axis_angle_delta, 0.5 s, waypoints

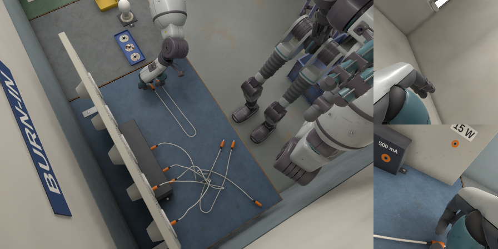R 623 -300 823, 0 1 -100, 92 -39 0, 7, tips 24 39 133, 26 78 135, 8 54 93. L 641 270 1645, 96 -6 -27, -27 2 -96, 119, tips 21 14 152, 30 -130 154, 6 -130 154. Base. Camera 912 284 2021, -23 -27 -94, -79 62 2

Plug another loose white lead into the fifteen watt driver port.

right position: -0.1 0.5 -2.6; rotation: 0.50 -0.86 -0.04 0.1; gripper: 0.7; thumb: 0.0 0.1 0.0; index: 0.0 -0.1 0.0; middle: 0.0 0.0 0.0
left position: 0.0 -0.1 0.0; rotation: 0.25 -0.77 -0.58 0.1; thumb: 0.0 0.0 0.0; index: 0.0 0.0 0.0; middle: 0.0 0.0 0.0
